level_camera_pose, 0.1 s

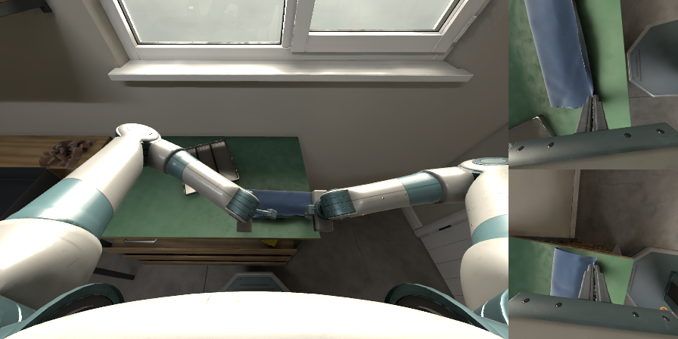R 221 665 277, 0 96 28, -2 28 -96, 2. L -30 665 273, 0 96 28, -2 28 -96, 2. Base. Head 0 52. Camera 689, 0 79 61, 100 0 0
R555666319500596528498528404002 L493666318500596528498528404002 B500500500 E500500

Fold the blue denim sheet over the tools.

R555666319500596528498528404034 L493666318500596528498528404032 E501500
